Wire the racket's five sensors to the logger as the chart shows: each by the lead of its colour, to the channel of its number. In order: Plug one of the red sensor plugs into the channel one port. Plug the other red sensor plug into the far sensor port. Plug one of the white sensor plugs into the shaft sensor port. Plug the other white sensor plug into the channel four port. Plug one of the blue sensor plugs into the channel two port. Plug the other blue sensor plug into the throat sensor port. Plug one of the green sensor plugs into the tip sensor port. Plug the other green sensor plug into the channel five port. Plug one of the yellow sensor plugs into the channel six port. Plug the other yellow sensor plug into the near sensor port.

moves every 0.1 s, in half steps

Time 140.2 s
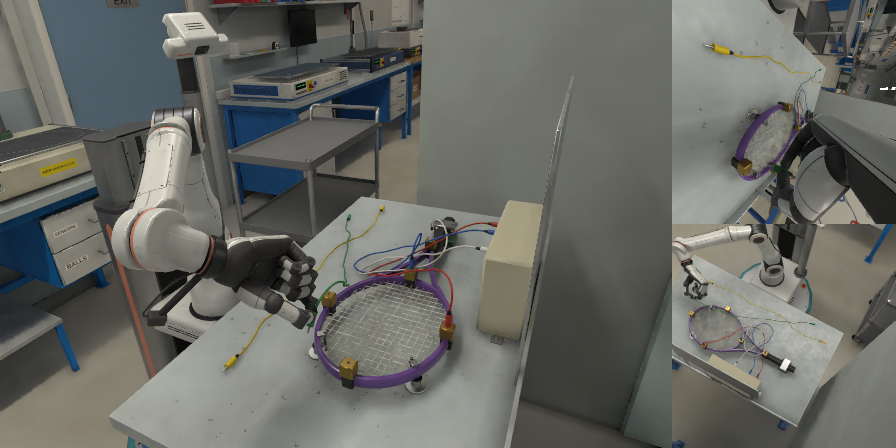C527 R486618399582551473516525595000t525553654i526578656m509564589r486561579l469560572e409558486

R543486482513524474500
R544490489512522475500
R541500493512522475500
R529514497509520479500
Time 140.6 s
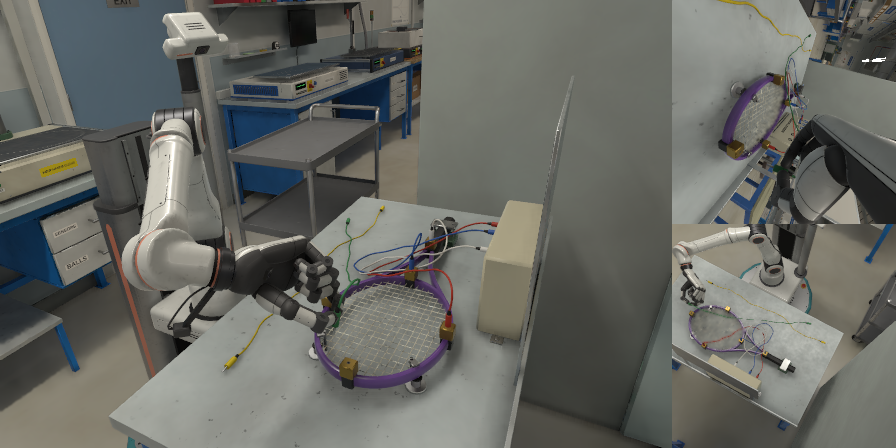C527 R495615395585539464535510593000t525553654i526578656m509564589r486561579l469560572e409558486

R516526499507516483500
R508532501507512485500
R502534503505508489500
R500526503503504493500t502510496i502492496
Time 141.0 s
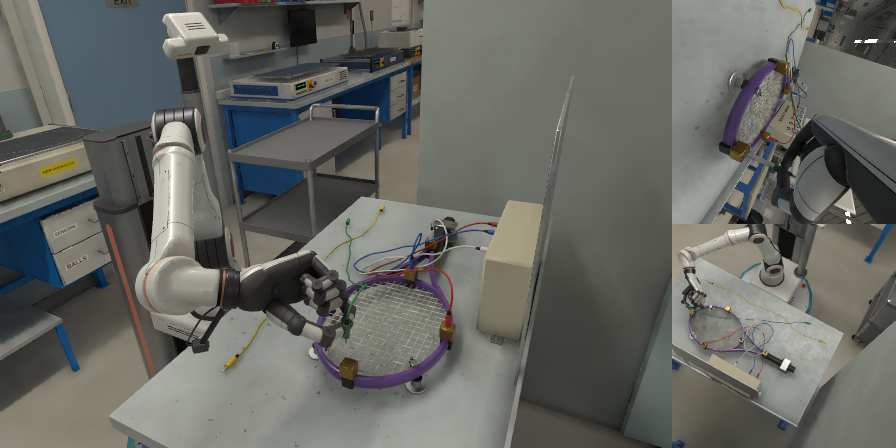C527 R498621395585532458545500590000t525553654i526578656m509564589r486561579l469560572e409558486

R500516503500502497500t502509496
Rt501505498i500496498
Ri500496498
hold
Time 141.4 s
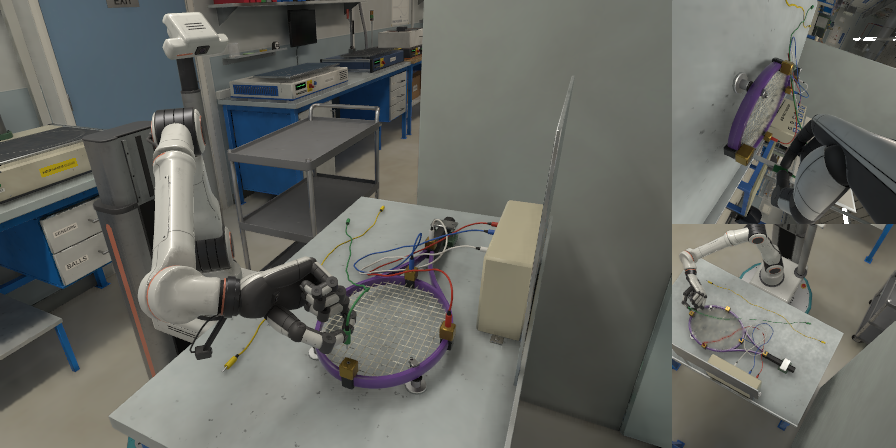C527 R498623395585531457545500589000t525552654i526578657m509564589r486561579l469560572e409558485

hold
hold
R498502501
R498506501
R500514500
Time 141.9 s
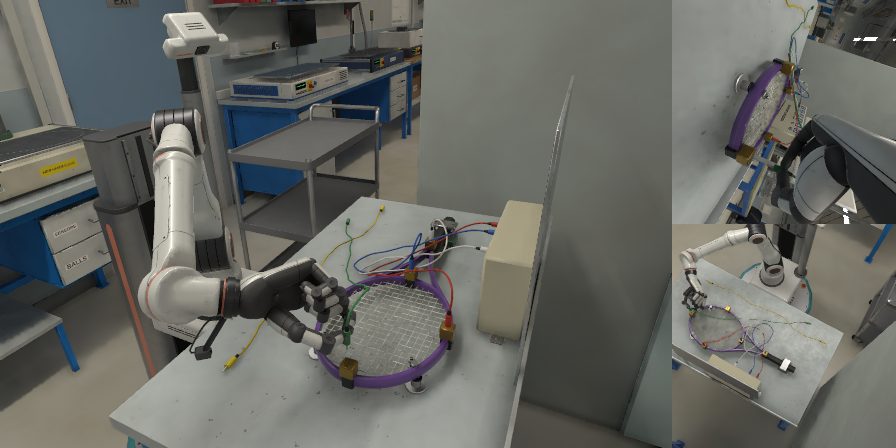C527 R498624395585531457545500589000t525552654i526578657m509564589r486561579l469560572e409558485

R500518500502500499500
R498522501
R498522501
R498520501
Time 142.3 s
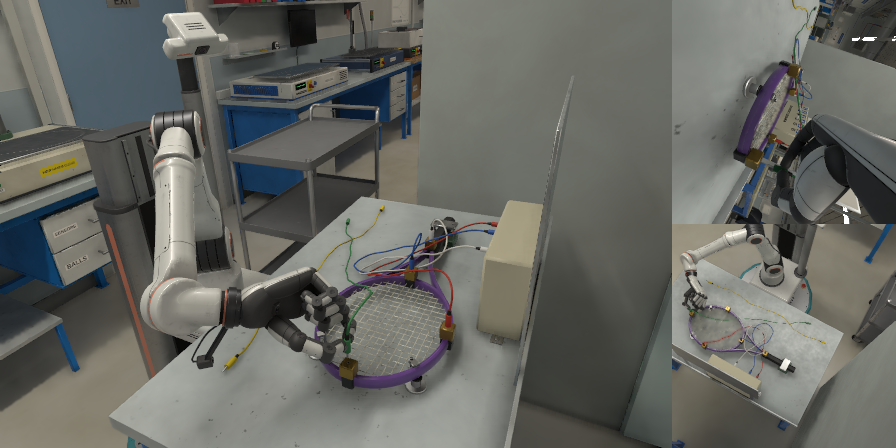C527 R498629395585531457545499589000t525552654i526578657m509564589r486561579l469560572e410559483

R498516501
R498512501
R501508502
R501506502
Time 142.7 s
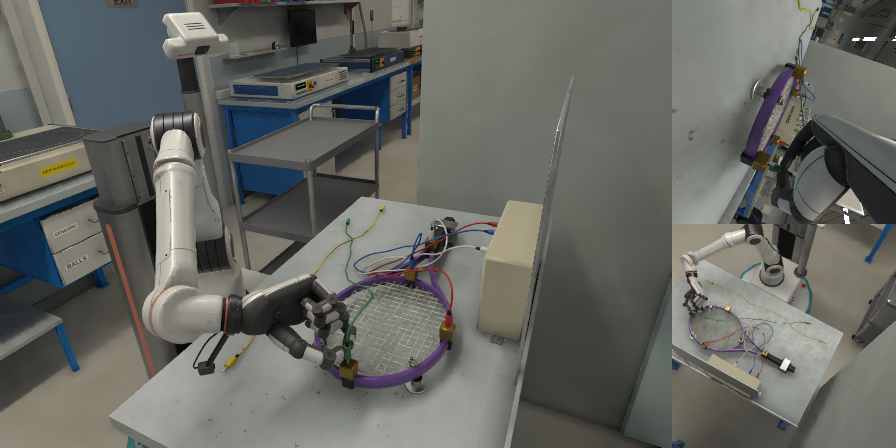C527 R498632395585531457545499589000t525552654i526578657m509564589r486561579l469560572e410559482

R498504501
Ri501494497
R500502500t502507497i501493497
Rt502508496i502492496
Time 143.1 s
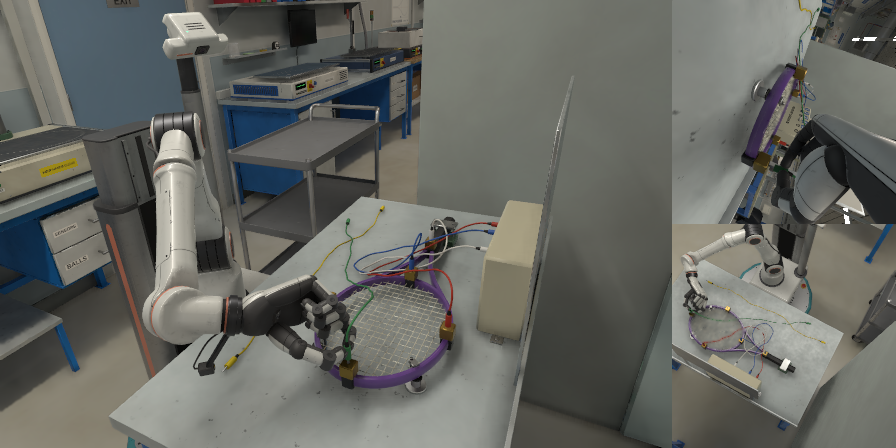C527 R498632395585531457545499589000t525553654i526578657m509564589r486561579l469560572e410559481

Rt502509496i502491495
Rt502512495i502488494m500500501
Rt503516492i503484491
R498504501t503517492
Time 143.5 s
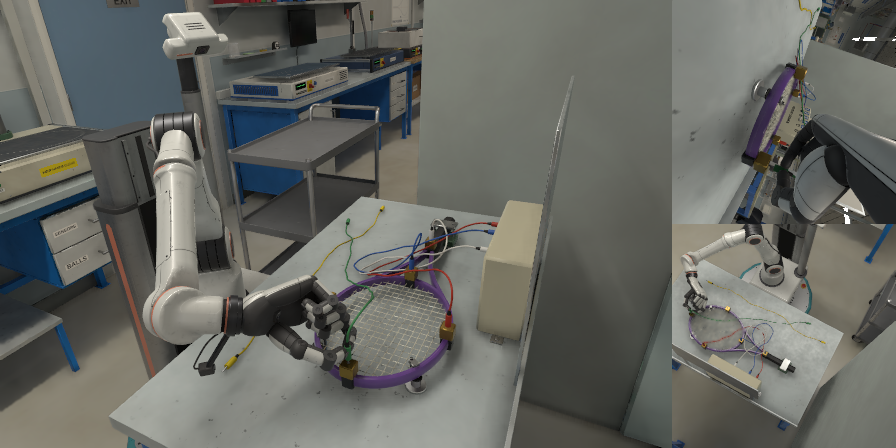C527 R498632395585531457545499589000t525553654i527578656m509564589r486561579l469560572e410559481

R497508500t503518491i503483490
R499512498
R499514498t503517491m500500499
R500512500
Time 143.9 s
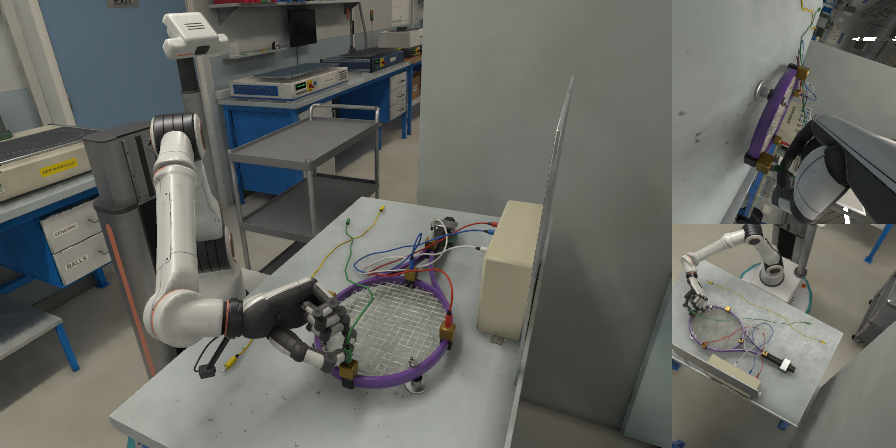C527 R498633394585531457545499589000t524554654i526578657m509564589r486561579l469560572e410560481

R498514501
R498518501500500500500
R500520500
R500522500
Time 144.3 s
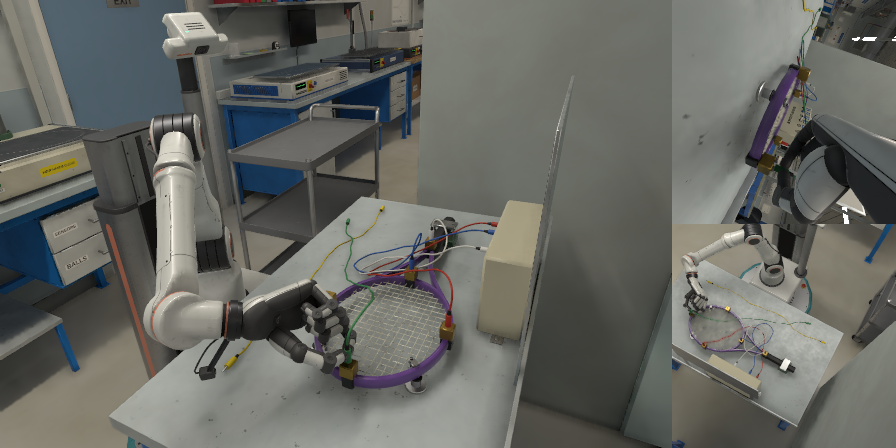C527 R498634394585530457545498589000t524554654i526578657m509564589r486561579l469560572e410560480

R500522500
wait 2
R498516501
R498520501
R500522500
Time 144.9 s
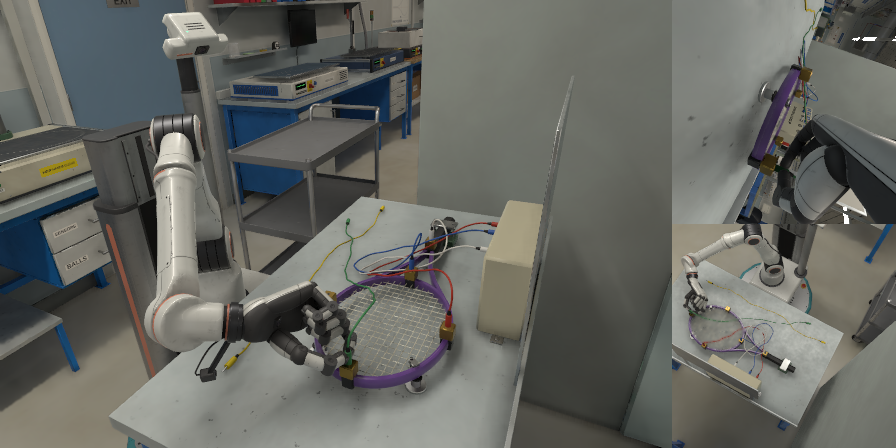C527 R498635394585530457546499589000t523554654i526578657m509564589r486561579l469560572e410560480

R500522500
R500522500t504517491
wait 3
R500522500
R500524500
hold
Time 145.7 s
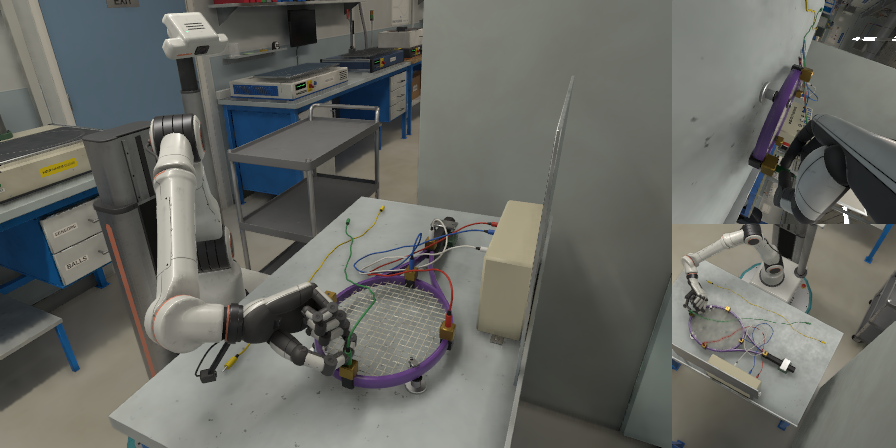C527 R498636394585530457546498589000t522554654i526578657m509564589r486561579l469560572e411560479

hold
R500510500t504512494i503486493
R500496500t501504498i501495498
R500494500t500499500i500501500
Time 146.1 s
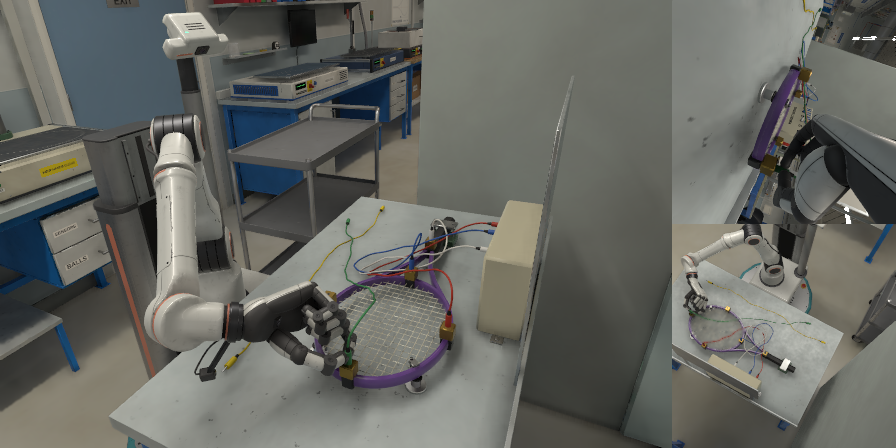C527 R498635395585531457545498589000t522553654i527578657m509564589r486561579l469560572e410560480

Rt499499500
Rt499498500i499502500
Rt499498500i499502500
Rt500494501i499507500m500499503r500499502l500499502
R500498503t502493500i499509499m500499508
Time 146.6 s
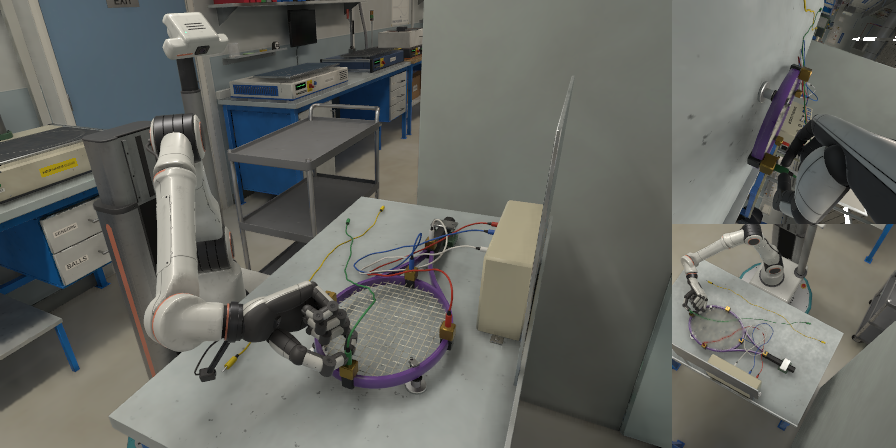C527 R498635394585531457545499589005t522548655i525585657m509563591r486560580l469559573e410560480

R490496507t502496500m500499508r500497508l501497507
R478492513i500502500m500500509r500498506l502496506
R459482521t501500500m499499508r500496506l501498507
R445472529m500500503r500498505l500499505
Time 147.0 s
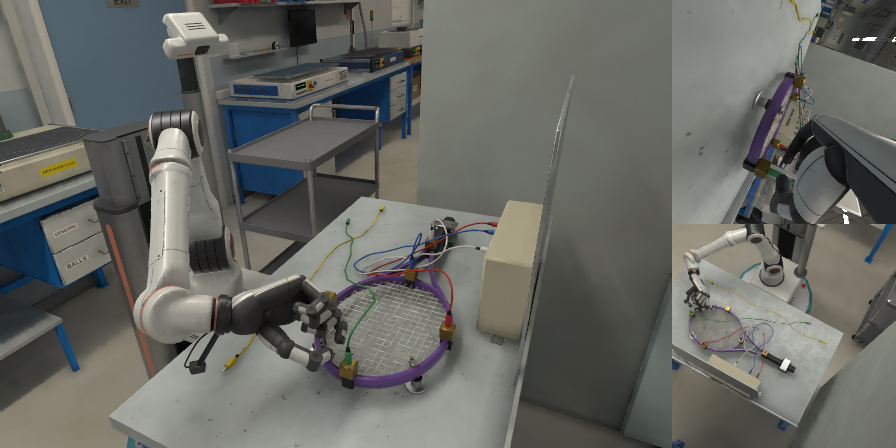C527 R491632398585531457546499589009t524545654i525589657m509562602r486556588l470555581e409559483

R444444532496492501500i500499500m500500503l500501504
R461418532492482503500m500500503r500500503l501500503
R511412534491476504500r500501502
R561418538490474502500r500501502
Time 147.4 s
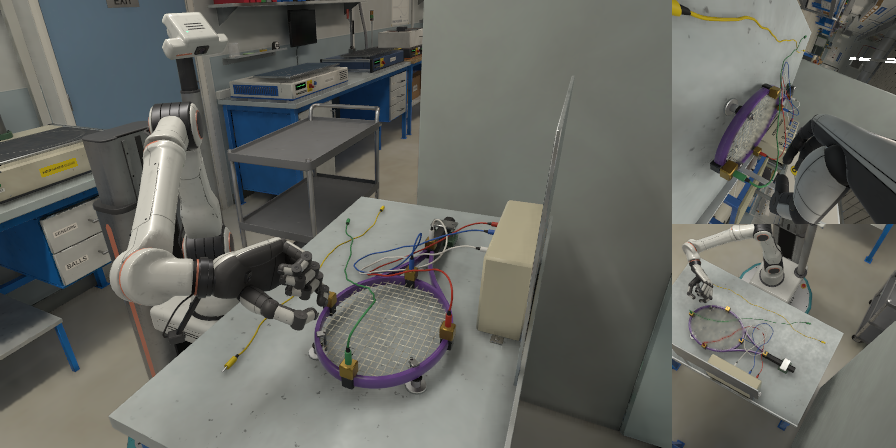C527 R489616406589529466534505594009t524545654i525589657m509562605r486556593l470555585e406556492

R590438552488470504500
R591454568485466503500
R583466584484464501500
R569474595481464501500
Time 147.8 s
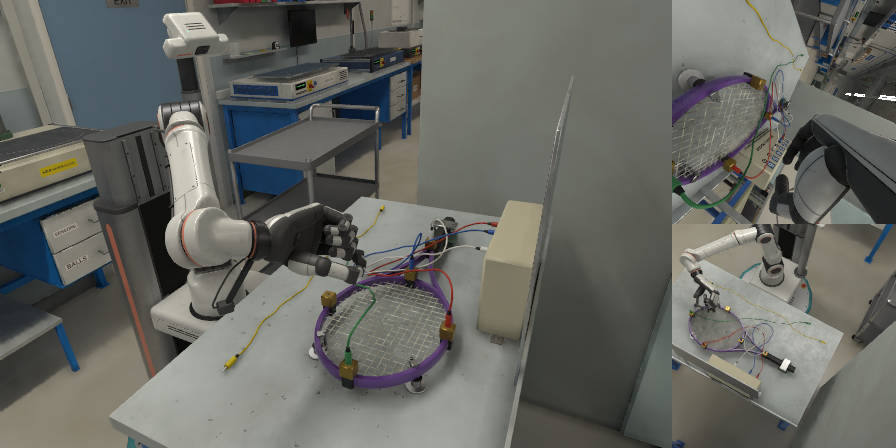C527 R508606422594530486510517598009t524545654i525589657m509562605r486557593l470555585e410556494

R556480607478460501500
R546486614477456499500
R537490616477454499500
R530494616474452498500
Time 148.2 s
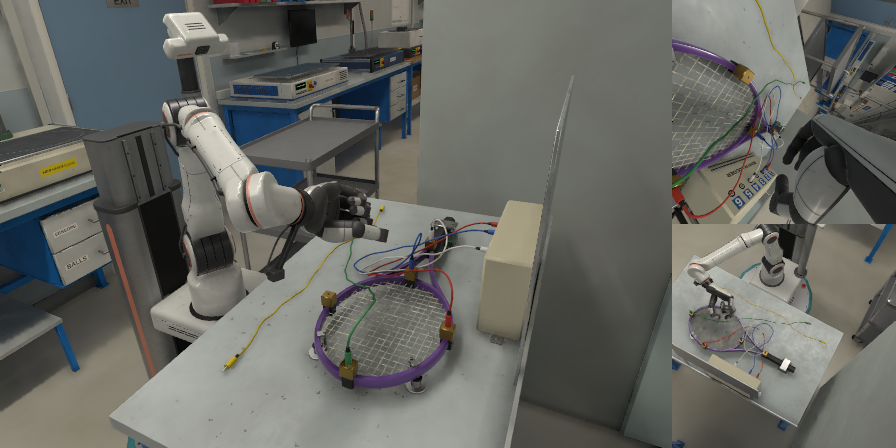C527 R518604448595529511479535591009t524545654i525589657m509562605r486557593l470555585e410555500

R523498616472450498500
R518500612472450498500
R515502605471450496500
R510506598471448493500
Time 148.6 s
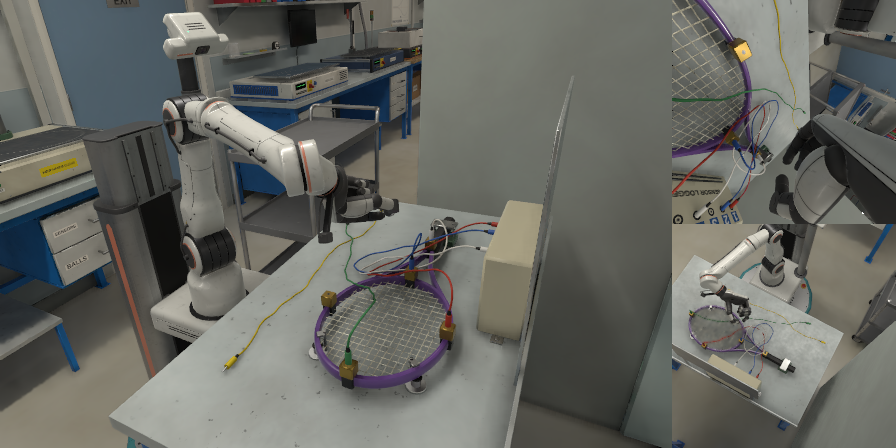C527 R521604473587532537451555568009t524545654i525589657m509562605r486557593l470555585e410555504

R507508593471448493500
R504510590471450493500
R504510585471452491500
R500512580472452488500
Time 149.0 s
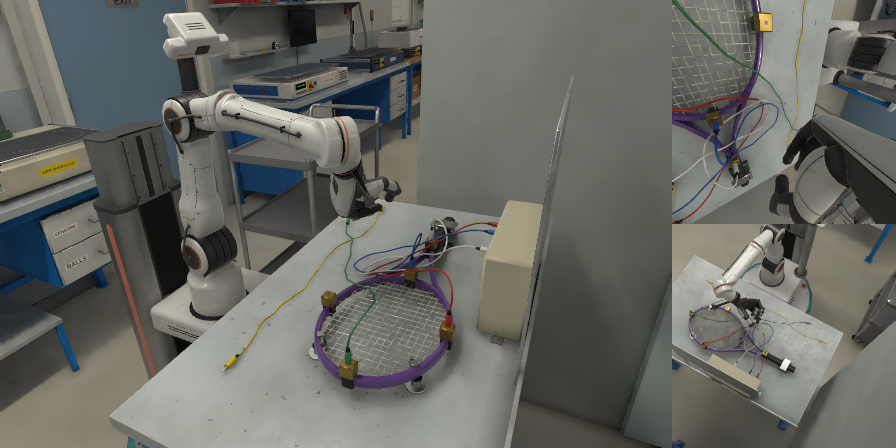C527 R522607492574537557437568537009t524545654i525589657m509562605r486557593l470555585e409554507

R497512576472452488500
R494514572472452488500
R494516568471452486500
R493518563472452485500
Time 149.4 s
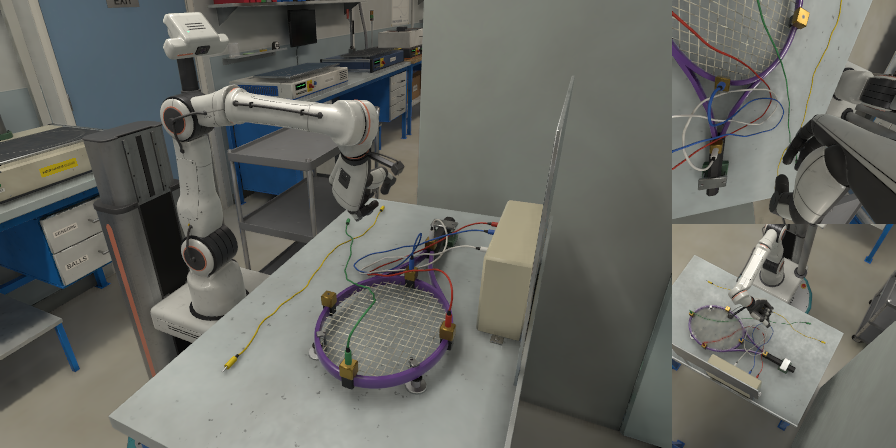C527 R520611511551546573440580492009t524545654i525589657m509562605r486557593l470555585e408554509

R491518560474454484500
R490520558473454482500
R487522555475454481500
R486522554475454481500
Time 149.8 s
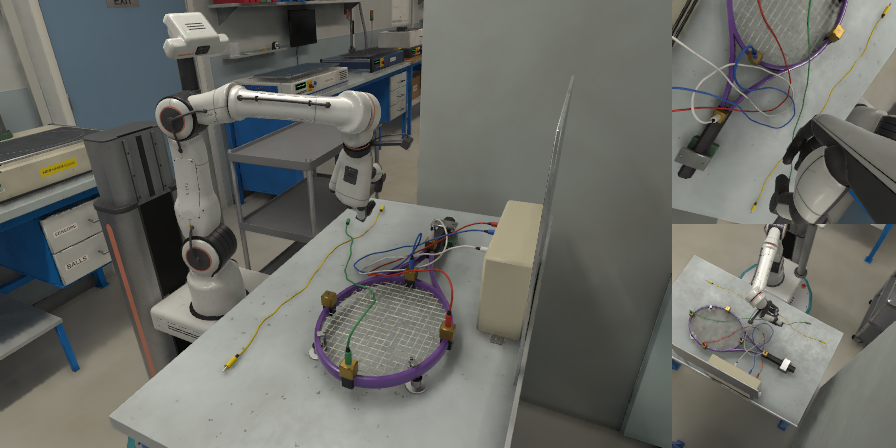C527 R517617524531555578461582458009t524545654i525589657m509562605r486557593l470555585e404554511

R487522551476454480500
R486522549476454480500
R484522548475454478500
R483522546477454477500
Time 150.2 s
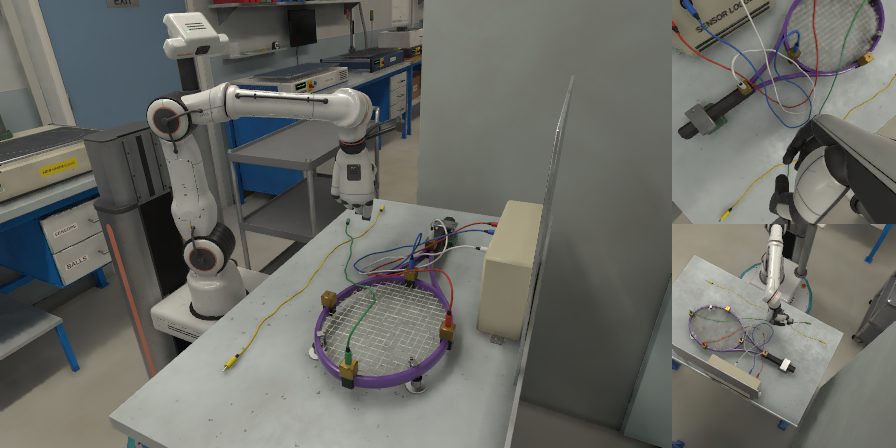C527 R513622535513566574494575434009t524545654i525589657m509562605r486557593l470555585e398554511

R483522541478454476500
R483522541480456478500
R482524540478456476500
R482524537480454475500
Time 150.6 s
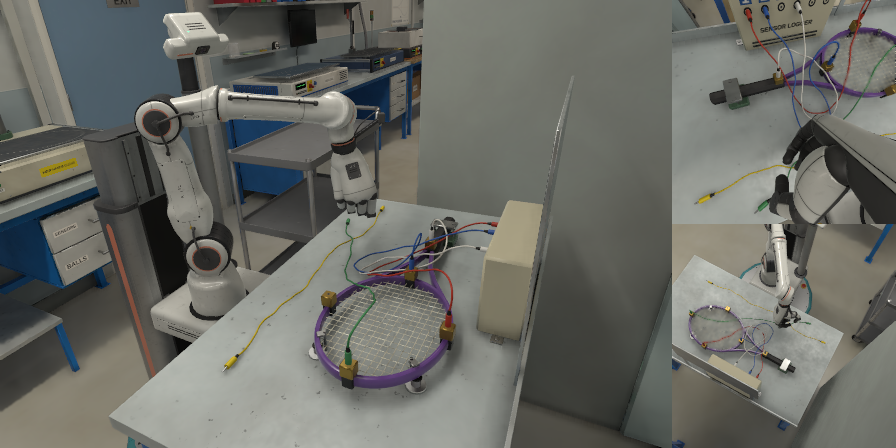C527 R508629544500577564532561427009t524545654i525589657m509562605r486557593l470555585e391555509

R481524535480454475500
R481524535480456475500
R481524535482456474500
R480524534483454473500
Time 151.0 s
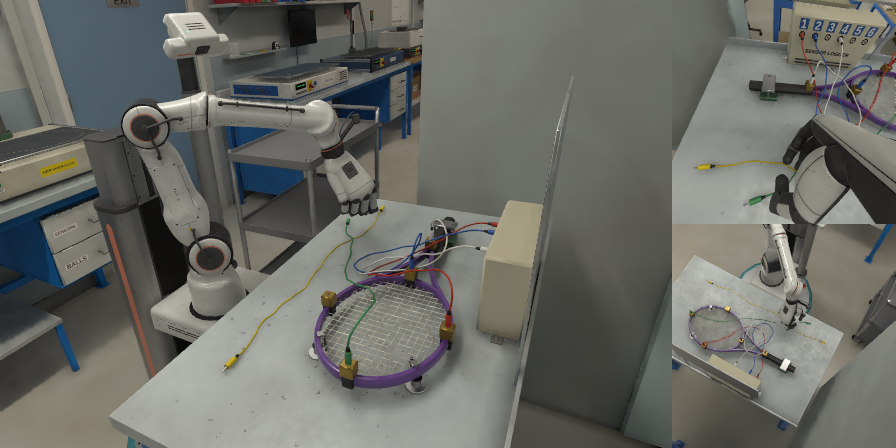C527 R504635552495586551566541437009t524545654i525589657m509562605r486557593l470555585e384557505

R480526531483454473500
R481526528483456473500
R481526525486458473500
R482524520487462475500
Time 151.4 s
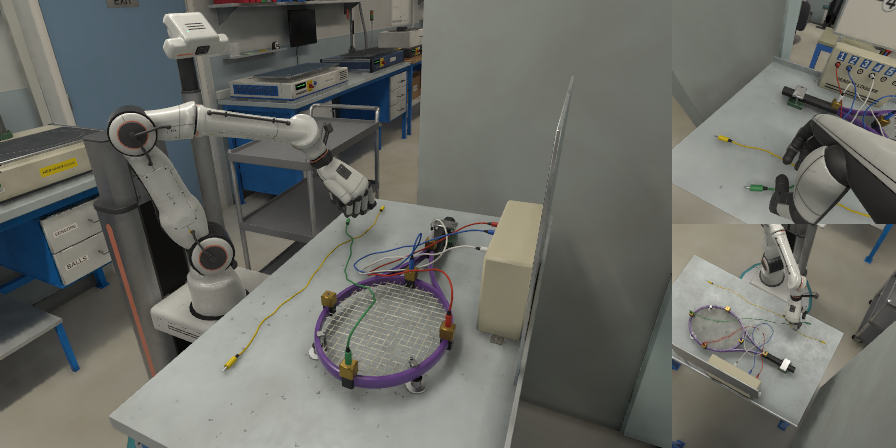C527 R501640557497592539588521458009t524545654i525589657m509562605r486557593l470555585e377559499

R484524516488466476500
R486524512491472480500
R489526508494478485500
R490526507498484490500
